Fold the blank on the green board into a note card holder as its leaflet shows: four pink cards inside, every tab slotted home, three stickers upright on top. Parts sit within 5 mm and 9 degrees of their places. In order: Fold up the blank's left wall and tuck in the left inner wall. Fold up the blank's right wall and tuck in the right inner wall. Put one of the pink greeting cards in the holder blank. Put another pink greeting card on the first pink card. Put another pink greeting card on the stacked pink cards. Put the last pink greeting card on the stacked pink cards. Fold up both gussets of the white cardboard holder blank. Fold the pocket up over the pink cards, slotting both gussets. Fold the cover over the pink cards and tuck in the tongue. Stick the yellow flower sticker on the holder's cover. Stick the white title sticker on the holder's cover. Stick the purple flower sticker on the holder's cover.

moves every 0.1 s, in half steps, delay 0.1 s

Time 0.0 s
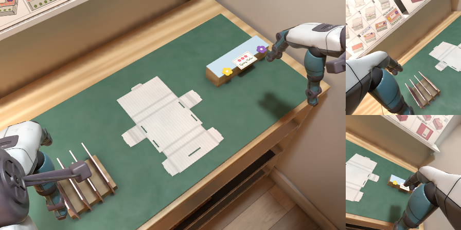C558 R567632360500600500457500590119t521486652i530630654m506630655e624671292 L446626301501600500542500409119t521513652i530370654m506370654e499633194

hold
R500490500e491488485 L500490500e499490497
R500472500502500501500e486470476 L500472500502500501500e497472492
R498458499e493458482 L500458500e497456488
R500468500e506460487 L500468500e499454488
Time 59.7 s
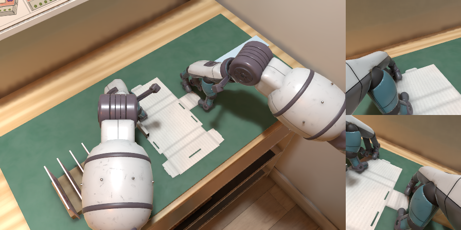C558 R515690388483598489440499580024t525528638i524590640m509554582e634664312 L470692383526594523562502422022t525471633i525412635m509446593e480653235

Rt500503498i501496498m500501498 Li499499500
Lt495505503
L502524501
Rt499503498i500495498m500501499
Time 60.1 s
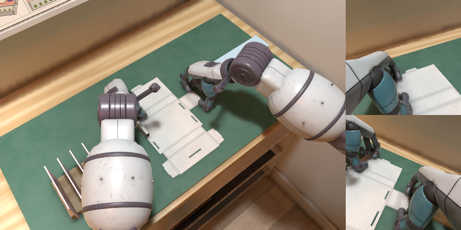C558 R515691388482598489440498580025t525528636i525590638m509555579e634664312 L470692383526594523562502422023t525472633i525411635m509446593e480653235

Li500500499
Rt499506496i501493495
R499500502502500501500 Lt496505503
R498490499503500503500
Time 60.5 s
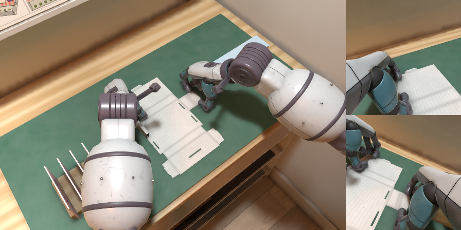C558 R515691388482598489440498580026t525527634i524591636m509556579e634664312 L470692383526594523562502422023t524472633i525411635m509446593e480653235

R498482499 L501524498
R496480498
R492480499
R491480496 Lt496504503
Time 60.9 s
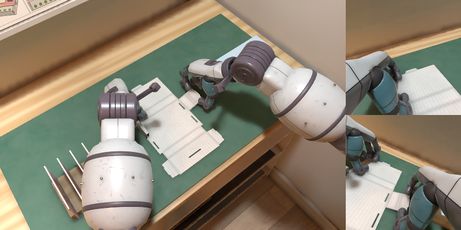C558 R514687388481598490440496580026t524527634i525591636m509556579e634664311 L470692383526594523562502422024t524473633i525411635m509446593e480653235

R489480495 Li500500501
R487482494t501508498i502491498
R488484492
R486488492
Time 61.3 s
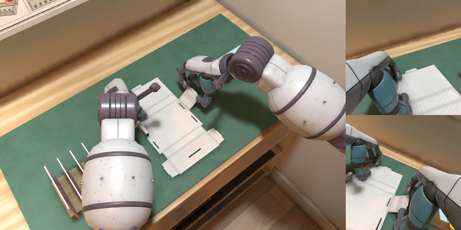C558 R512683386481598490440496580026t524527634i525590636m509556579e632664312 L470692383526594523562502422024t524473633i525411635m509446593e480653235

R484490491
R486492492t500506498i500494498
R491498496t500502499i500498499
Rt500499500i500501500
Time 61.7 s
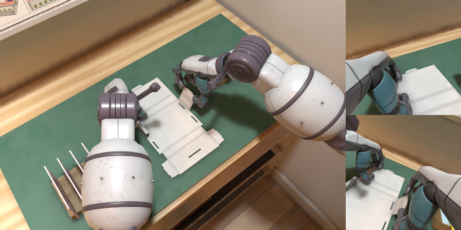C558 R510680384481598490440496580026t524527634i525590636m509556579e630664313 L470692383526594523562502422024t524473633i525411635m509446593e480653235

R497502501
Rt500499500i500502500
Rt500496501i499503501m500499505 Lt496503502
Rt500496502i499503502m500500507
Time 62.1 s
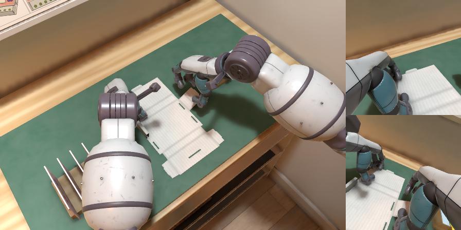C558 R509680384481598490440496580027t524526634i525591636m509556579e630664313 L470692383526594523562502422024t524473633i525411635m509446593e480653235

Rm500500507
Rm500500507
Rm500499506 Lt496503502
R498504504501496498500t500501498i500498497m500499506
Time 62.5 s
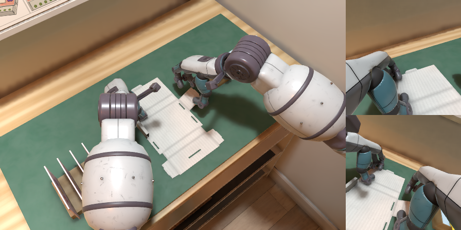C558 R509680384481598490440496580032t524523636i524594638m509555588e630664313 L470692383526594523562502422024t524473633i525411635m509446593e480653235

R501502507506472496500t500502499i500498500m500499503
R504498511510448493500t500501498i500499498m500500502 Lt496503502
R508498512510436491500t500500501i500499500m500500501
R506498511510432491500t499503500i500497499m500500498 Lt496502501
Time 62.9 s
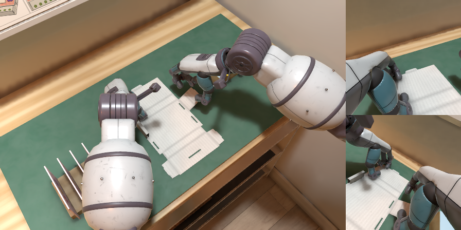C558 R510680385487599492421495562029t524524634i524592637m509555592e633660319 L470692383526594523562502422024t524473633i525411635m509446593e480653235

R506498511510432491500t500502499i500498499m500500501
R504498511510432493500t500501500i500500499m500499500
R505500509509432495500t501504498i501496498m500500499
R506504507507432494500t500500499i500498500m500500501
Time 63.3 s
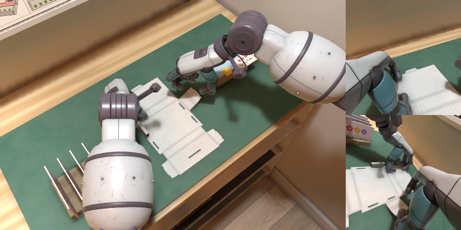C558 R512679386497600497401497515027t524526634i525591635m509554593e637649334 L470692383526594523562502422024t524473632i525411635m509446593e480653235

R504508506504432495500t500501499i500499500m500500501 Lt497501501
R502512505501432498500t500503500i500498500m500500499
R503518503498434499500t500499500i500499500m500501500 Lt499500501i500502499m500500499
R502524501497440501500t500502499i500497499m500500499 Lt500498501i500504499m500500497
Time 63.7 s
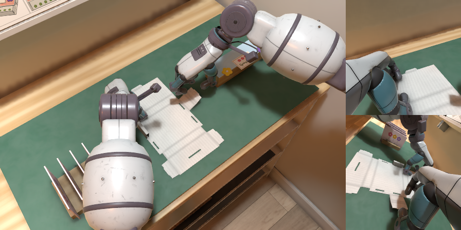C558 R513681387499600501406500466022t524528633i525588635m509554592e633641343 L470692383525594523562502422024t524473632i525411635m509446593e480653235

R502536501496454505500t500501500i500500501m500500501 Lt501496501i501505499m500501496
R501544503492470508500i500499500 Lt500497501m500500496
R501532503494486504500t500500501i500501501m500500501 Li500501500m500500496
R497512503 Li500498501m500500496
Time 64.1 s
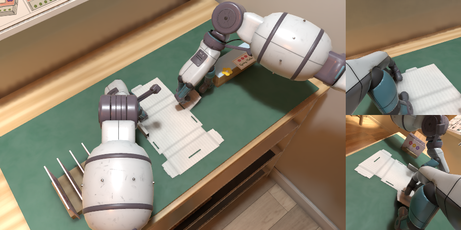C558 R514688387495600497421494439021t524529633i525587635m509554592e626639346 L470693383526594523562502422019t526471631i526416634m509446589e480653235

Ri500501500 Lt498500502m500500496
Lt498501502i499497501
Lt498502502m500500501
Lm500500503
R498506504 Lm500500504
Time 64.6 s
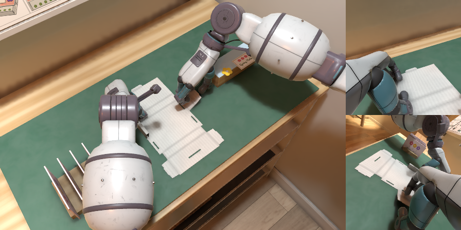C558 R514688387495600497421495439022t524529634i525588635m509554593e625639346 L470693383525594523562503422019t526469631i525414634m509446585e480653235

Li500498501m500500503
Lt499502502m500500502
Lm500500502
Lt498502502
hold
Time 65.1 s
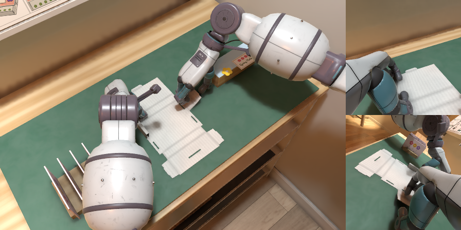C558 R514688387495600497421495439022t524529634i525588635m509554593e625639346 L470693383525594523562503422019t526470631i526414634m509446590e480653235

R496506498t500501500i500499500 Lm500500501
R490512493497500501500t500504499i500497499m500500498
R485510489500500500500t500501500i500499500m500499500 Li499498501m500500501
R483498488505500493500t500503499i500497499m500500499
R483486488507500490500t500499500i500499500m500500501
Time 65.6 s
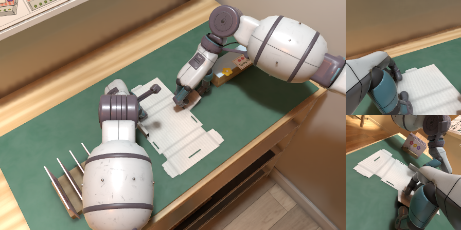C558 R512689386495600497421494439019t524531633i525586635m509554592e624640345 L470693383525594523562503422019t526470631i526414634m509446591e480653235

R483482490t500503500i500497500
R487484494501500498500i501496501
R491484496t500504500
R495486496t500503500i501495500
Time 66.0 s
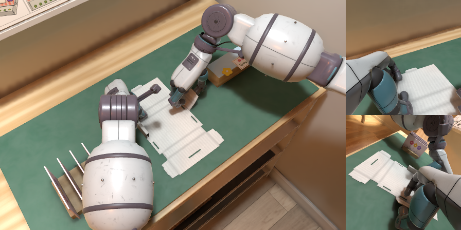C558 R509686384500600500421500439016t524533633i526583635m509554593e622638346 L470693383525594523562503422019t526470631i525414634m509446591e480653235

R501490494t500503500i500495500
R502494495i500495500
R501498498t500503500i500495500
Rt500503500i501495500
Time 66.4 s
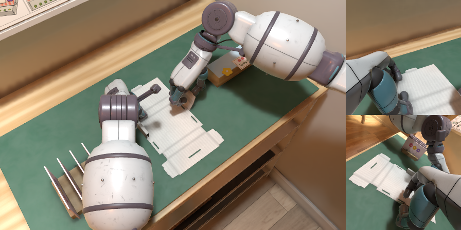C558 R509683382500600500421500439009t524536633i526577635m509554593e623638346 L470693383525594523562503422019t526470631i525414634m509446591e480653235

Rt500503500i501495500
Rt500499500i501495500
Ri501495500
Ri500495500
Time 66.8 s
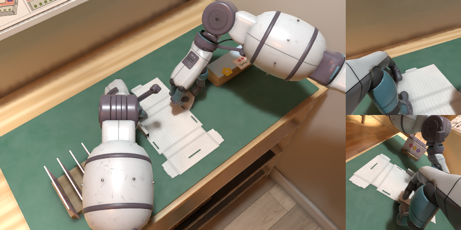C558 R509682382500600500421500439004t524538634i527571636m509554593e623638346 L470693383525594523562503422019t526470631i525414634m509446591e480653235

Rt500502499i500499499
Rt500508497i500496497m500500498
Rt501514495i502491495m500499496
Rt502518493i503487493
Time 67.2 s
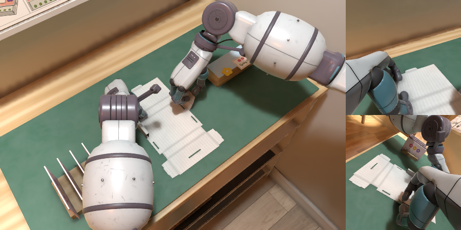C558 R509683382500600500421500439002t524539633i528567634m509554592e623638346 L470693383525594523562503422019t526470631i525414634m509446591e480653235

Ri502489494m500500496
Rt502513495i503487493m500500496
Rm500500496
R501504503506500492500t501513494i502486492m500500496
